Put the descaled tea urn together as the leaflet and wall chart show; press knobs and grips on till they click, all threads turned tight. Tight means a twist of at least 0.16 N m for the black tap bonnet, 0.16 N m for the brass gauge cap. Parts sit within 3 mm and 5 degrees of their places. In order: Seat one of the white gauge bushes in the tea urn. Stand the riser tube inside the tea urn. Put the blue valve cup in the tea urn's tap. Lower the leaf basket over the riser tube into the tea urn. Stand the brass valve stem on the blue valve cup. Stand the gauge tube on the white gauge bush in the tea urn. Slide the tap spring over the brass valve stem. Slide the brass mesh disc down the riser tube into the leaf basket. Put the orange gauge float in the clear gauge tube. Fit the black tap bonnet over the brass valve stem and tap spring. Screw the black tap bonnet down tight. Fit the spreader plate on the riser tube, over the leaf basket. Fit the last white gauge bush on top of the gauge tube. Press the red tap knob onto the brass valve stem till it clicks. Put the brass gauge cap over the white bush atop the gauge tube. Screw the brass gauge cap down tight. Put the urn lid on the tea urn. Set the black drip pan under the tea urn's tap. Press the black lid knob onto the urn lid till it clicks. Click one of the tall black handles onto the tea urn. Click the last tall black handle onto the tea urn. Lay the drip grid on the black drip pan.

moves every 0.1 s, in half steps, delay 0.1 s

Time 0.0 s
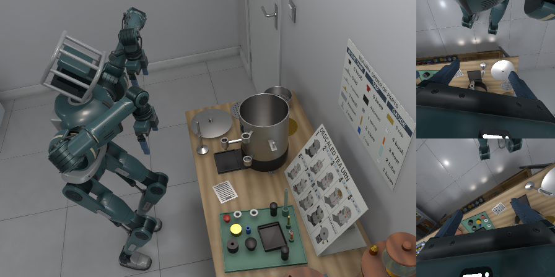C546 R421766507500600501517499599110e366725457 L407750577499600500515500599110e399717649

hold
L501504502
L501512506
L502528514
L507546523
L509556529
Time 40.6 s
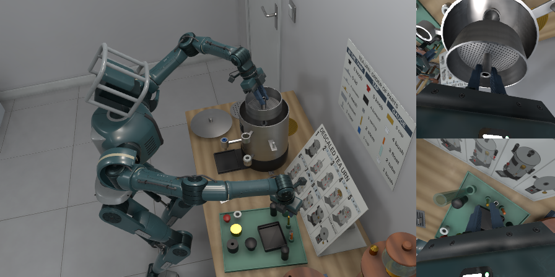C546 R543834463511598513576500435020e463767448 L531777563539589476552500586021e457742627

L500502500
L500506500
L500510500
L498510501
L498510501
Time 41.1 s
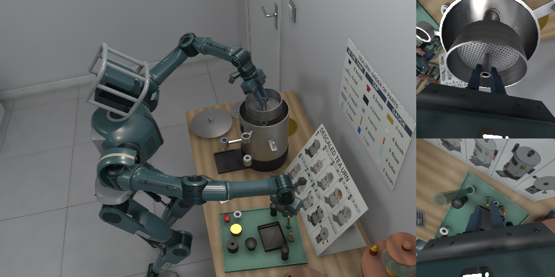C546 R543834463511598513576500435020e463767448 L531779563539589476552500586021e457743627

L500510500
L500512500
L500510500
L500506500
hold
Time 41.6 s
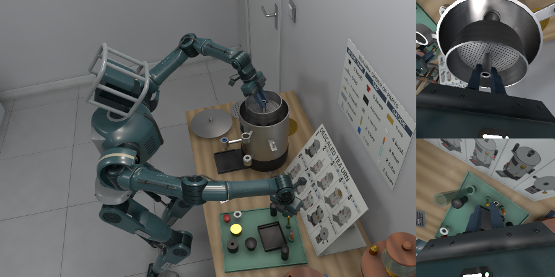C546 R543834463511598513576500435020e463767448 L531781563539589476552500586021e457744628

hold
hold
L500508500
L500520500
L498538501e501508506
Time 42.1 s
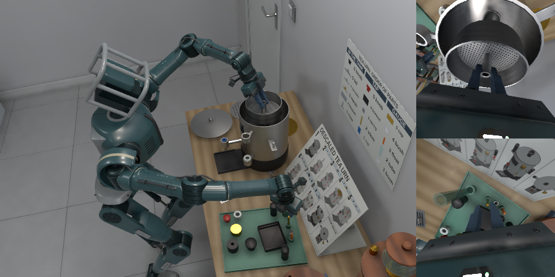C546 R543834463511598513576500435020e463767448 L531782563539589476552500586021e458744628

L497548499e502510508
L499552498e503516507
L500552500e505518506
L500544500
L500528500500500500521
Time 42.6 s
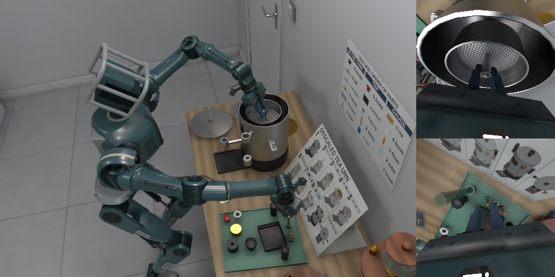C546 R543834463511598513576500435020e463767448 L531796562539589476551500586021e459749630

L500512500
L500504500
hold
hold
hold
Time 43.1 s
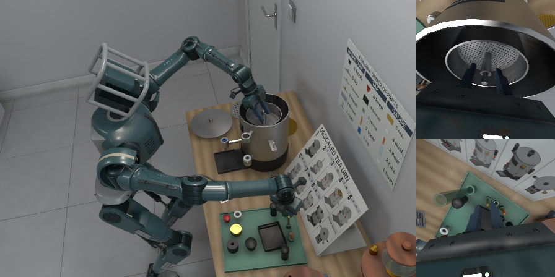C546 R543834463511598513576500435020e463767448 L531798562539589476551500586042e459749630

hold
hold
R502506499
R504514500
R506522499
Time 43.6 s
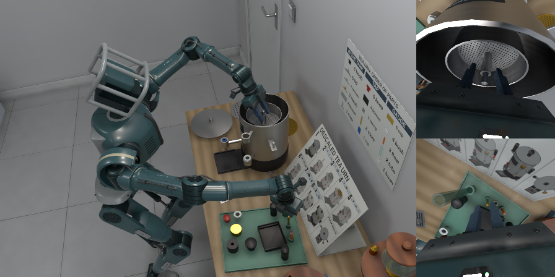C546 R544835462511598513576500435020e464768448 L531798562539589476551500586042e459749630

R506528499
R504528500
R501526502
R500522500
R500518500
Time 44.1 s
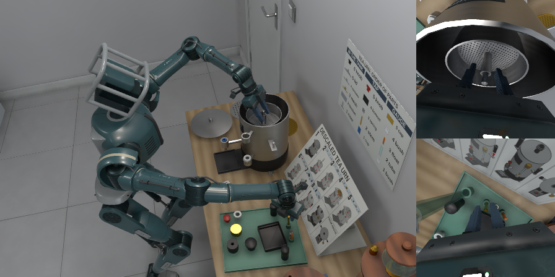C546 R545842463511598513576500435020e465772450 L531798562539589476552500586042e459749630

R500510500
hold
hold
R501500497500500500480
hold
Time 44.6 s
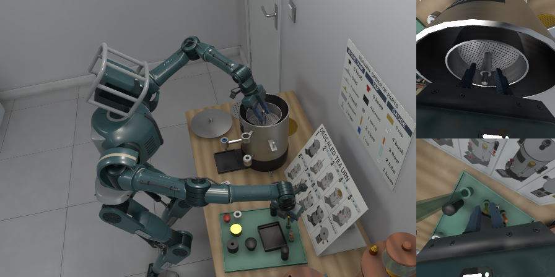C546 R545844462511598513576500435014e465773450 L531798562539589476552500586042e459749630

hold
hold
hold
hold
R500486500 L500488500
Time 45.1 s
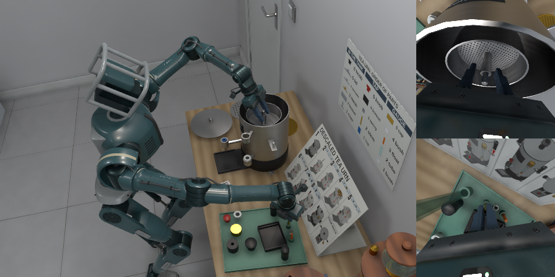C546 R545844462511598513576500435006e465774450 L531798562539589476552500586042e459749630

R500470500 L500470500
R500454500 L500446500
R497448504 L502432504500498500510
R482442517 L511422519e491472491
R463442533498498501500 L525424539e492476493
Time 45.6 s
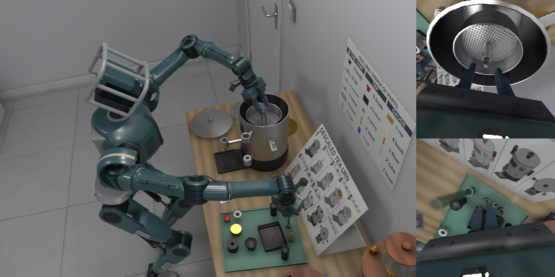C546 R544834463512598514576500435006e464769449 L532786563539589476551500586048e458746629

R438448556498492501500 L540436567e496490497
R419458576500488500500e459434460 L555456589501500502500e502504499
R409468583500488500500 L563484601e510516498
R406472586501488502500 L564510603e514524498
R404476587501488502500 L560538600e517532499
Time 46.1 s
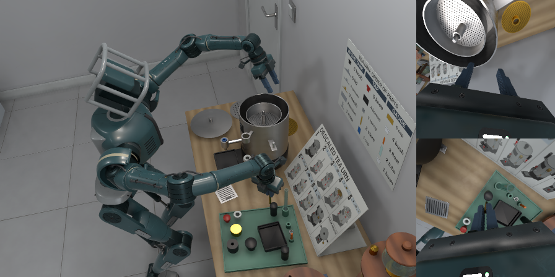C546 R523822482511598513581499442006e454751439 L546775586538589476551501586052e459746628

R405476589501488502500 L557558593502498499500
R411474593501488502500 L547580577
R417472596501488502500 L540596561
R428472605501488502500e504460540 L528610544503500501500
R437470609501488502500 L516616525
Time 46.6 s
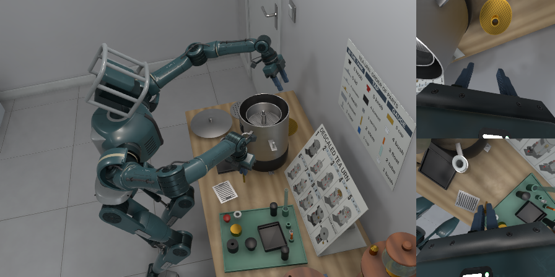C546 R503815504509598515587499450006e450743440 L557794604538589477551500586052e462756628

R448468615500488500500 L507622510
R459468619500488500500 L502624504e500550518
R467468622500488500500 L500624500e499550512
R470470620501490502500 L499622498e504552503
R471472613503490501500 L499614498e505554497
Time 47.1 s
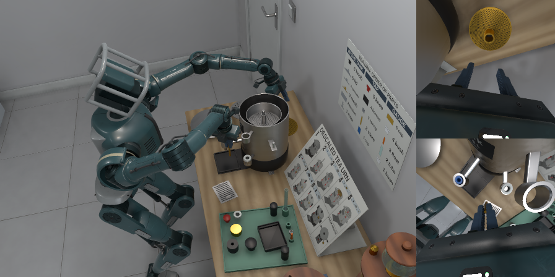C546 R490806538507599515592500460006e456734464 L558829606538590478551500586052e464773631

R476474600502490499500 L500596500e506548493
R482480570 L500570500e505536491
R488488545500496500500 L500544500e503520492
R494492520 L502518499
hold
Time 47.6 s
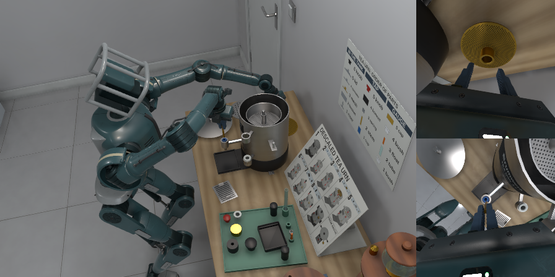C546 R486802555506599516594500465006e457732477 L558846606538590478551500586052e465781629

hold
R502500499 L500498500
hold
hold
R500504500
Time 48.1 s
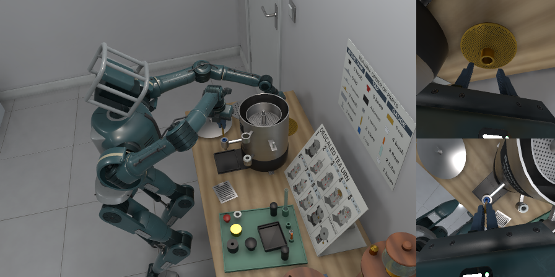C546 R486802555506598516594500465006e457732477 L558846606538590478551500586052e465781629

R501508502
R501510502
R501510502
R501512502
R501512502
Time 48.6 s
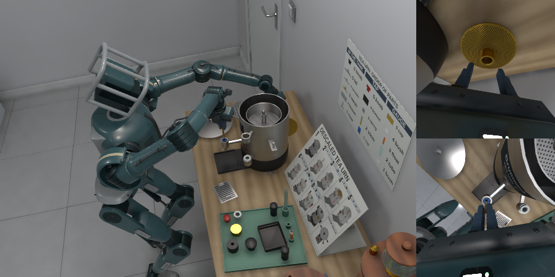C546 R486804555506599516594500465006e457733478 L558846606538590478551500586052e465781629

R500512500
R500512500
R500512500
R500512500
R500512500
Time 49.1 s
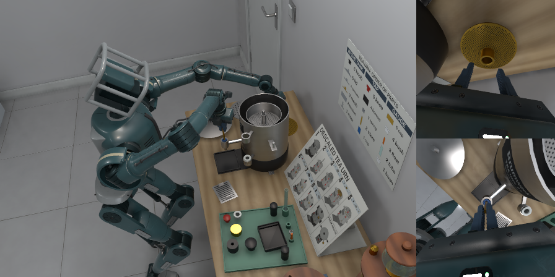C546 R486807556506599516594500465006e458734478 L558846606538590478551500586052e465781629

R500512500
R500510500
R500510500
R500510500
R500512500
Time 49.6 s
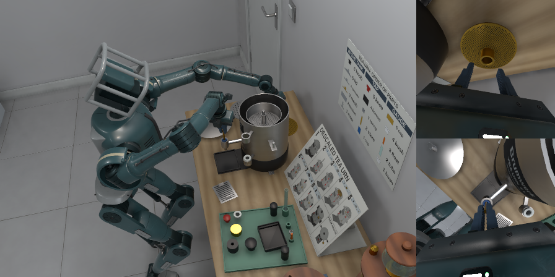C546 R486810556506599516594500465006e459735479 L558846606538590478551500586052e465781629

R500512500
R500512500500500500514
R500508500
hold
hold
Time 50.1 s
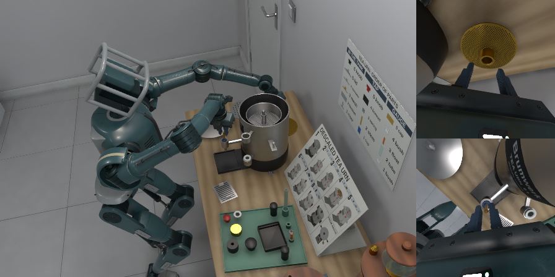C546 R486813556506599516594500465020e460736479 L558846606538590478551500586052e465781629

hold
hold
hold
R500486500
R501470497502500499508
